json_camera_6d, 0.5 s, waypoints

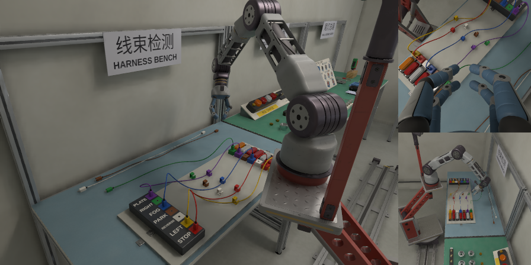R 103 -80 1269, -2 100 -7, -100 -3 -3, 17, tips 19 -17 147, 18 17 147, -18 17 147, -18 -17 147. Base. Camera 1527, 3 -90 -44
{"arm": {"position": [0.103, -0.080, 1.269], "rotation": [0.033, -0.067, -0.997, -0.999, -0.025, -0.031], "gripper": 0.017, "thumb": [0.019, -0.017, 0.147], "index": [0.018, 0.017, 0.147], "middle": [-0.018, 0.017, 0.147], "ring": [-0.018, -0.017, 0.147]}, "base": [0.000, 0.000, 0.000]}

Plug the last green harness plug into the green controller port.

{"arm": {"position": [0.011, -0.055, 1.221], "rotation": [0.503, 0.051, -0.863, -0.851, 0.206, -0.484], "gripper": 0.017, "thumb": [0.019, -0.017, 0.147], "index": [0.018, 0.017, 0.147], "middle": [-0.018, 0.017, 0.147], "ring": [-0.018, -0.017, 0.147]}, "base": [0.000, 0.000, 0.000]}
